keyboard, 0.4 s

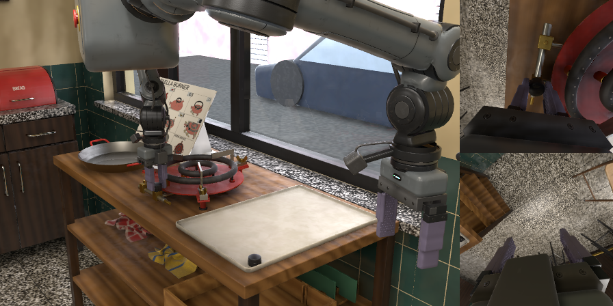R 260 367 717, 0 100 0, 30 0 -95, 94. L -225 568 1501, 0 100 0, 79 0 62, 31. Base. Camera 1484, 0 30 95, 100 1 0

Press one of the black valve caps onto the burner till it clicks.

L> f8 x31
